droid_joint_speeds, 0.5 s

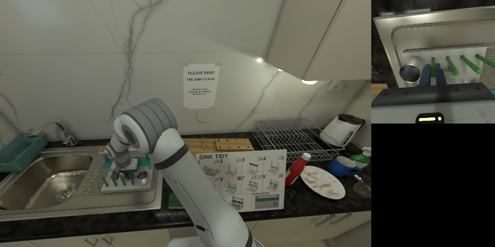R joints -46 39 100 0 41 46, 447 395 969, 0 0 -100, 0 100 0, 11. Torso joints 589. Base. Camera 10 143 1634, 79 -6 -60, -8 -100 0

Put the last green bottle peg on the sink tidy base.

[0.00, -0.01, 0.00, 0.00, 0.00, 0.00, 0.79, 0.000, 0.000, 0.000, 0.000]
